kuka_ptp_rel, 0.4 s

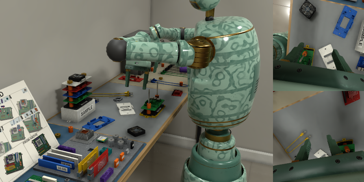R joints 83 42 -72 127 120 -127 39, 420 -157 161, 16 -1 -99, -99 7 -16, 47. L joints 103 30 -96 123 137 -127 44, 380 146 165, 1 29 -96, 100 -6 -1, 80. Torso joints 291. Base. Camera -210 1570 698, 36 -87 -34, -92 -38 1

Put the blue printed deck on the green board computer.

R: PTP_REL {A1 0.02, A2 -0.08, A3 -0.04, A4 -0.08, A5 0.00, A6 -0.02, A7 0.01}
L: PTP_REL {A1 -14.46, A2 13.45, A3 11.82, A4 -7.27, A5 -13.26, A6 2.81, A7 -27.52}
L: GRIP(88.1)
